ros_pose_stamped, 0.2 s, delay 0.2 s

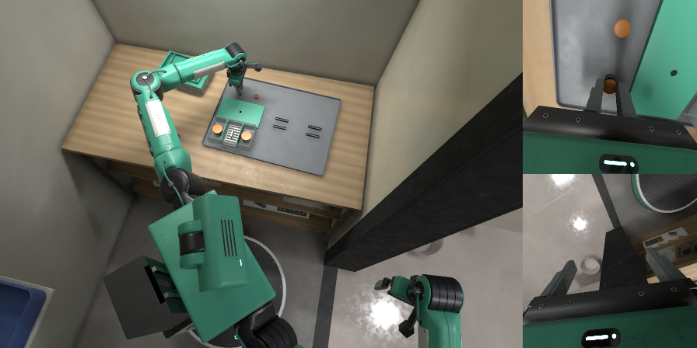R 434 -334 1092, 0 0 -100, -53 85 0, 110. L 492 675 846, 1 0 -100, -73 -68 0, 20. Base. Camera 111 -166 2014, 19 34 -92, 85 -52 -1
right_pose: {position: {x: 0.4337, y: -0.3343, z: 1.0922}, orientation: {x: 0.278, y: -0.961, z: 0.000, w: 0.002}}
right_gripper: {position: 0.1100}
left_pose: {position: {x: 0.4919, y: 0.6750, z: 0.8462}, orientation: {x: -0.918, y: 0.398, z: -0.003, w: 0.000}}
left_gripper: {position: 0.0200}
base: {forward: 0.0000, left: 0.0000, turn_left: 0.000}

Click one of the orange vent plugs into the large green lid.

right_pose: {position: {x: 0.4337, y: -0.3344, z: 1.0922}, orientation: {x: 0.278, y: -0.961, z: 0.000, w: 0.002}}
left_pose: {position: {x: 0.4572, y: 0.7187, z: 0.8814}, orientation: {x: -0.917, y: 0.398, z: -0.004, w: 0.001}}
left_gripper: {position: 0.0000}
base: {forward: -0.0001, left: 0.0000, turn_left: 0.000}
